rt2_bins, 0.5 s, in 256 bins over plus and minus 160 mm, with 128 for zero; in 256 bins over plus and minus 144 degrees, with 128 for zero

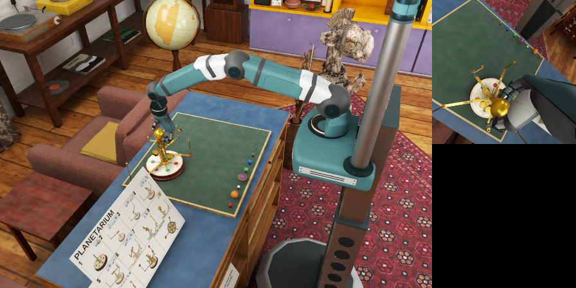R 740 44 224, 60 -6 -80, -80 8 -60, 42, tips 16 18 125, 24 76 125, 6 75 126. Base. Camera 12 1090 1241, 30 -69 -66, -93 -37 -4

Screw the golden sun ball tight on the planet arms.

0 128 128 127 128 128 128 191 129 137 126 127 124 128 128 123 127 128 128 128
